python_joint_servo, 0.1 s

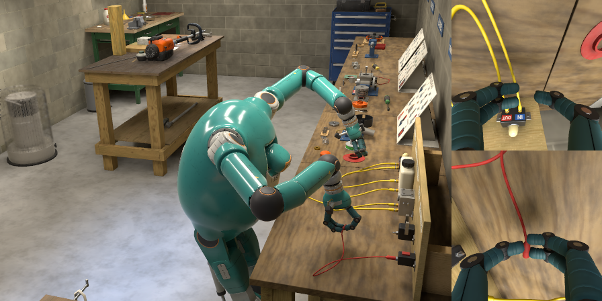R joints 66 71 -52 128 71 -87 -101, 424 -224 69, 27 1 -96, -95 16 -26, 3, tips 0 -12 129, 12 7 130, -12 9 130. L joints 75 95 -67 129 70 -69 -30, 444 350 106, 41 11 -91, -3 99 10, 21, tips 0 19 130, 12 -18 131, -12 -19 130. Torso joints 471. Base. Camera 526 -1688 954, -30 87 -38, 95 31 -3
right.servo_j([1.155, 1.243, -0.910, 2.233, 1.237, -1.515, -1.764])
right.gripper.move(0.003)
right.move_thumb(0.000, -0.012, 0.129)
right.move_index(0.012, 0.007, 0.130)
right.move_middle(-0.012, 0.009, 0.130)
left.servo_j([1.315, 1.662, -1.170, 2.249, 1.228, -1.213, -0.528])
left.gripper.move(0.021)
left.move_thumb(0.000, 0.019, 0.130)
left.move_index(0.012, -0.018, 0.131)
left.move_middle(-0.012, -0.019, 0.130)
torso.move(0.471)
base.move(0.000, 0.000, 0.000)

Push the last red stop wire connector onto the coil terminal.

right.servo_j([1.166, 1.208, -0.889, 2.196, 1.224, -1.536, -1.501])
right.gripper.move(0.000)
right.move_thumb(0.000, 0.001, 0.121)
right.move_index(0.012, -0.003, 0.124)
right.move_middle(-0.012, -0.002, 0.124)
left.move_index(0.012, -0.019, 0.131)
left.move_middle(-0.012, -0.019, 0.131)
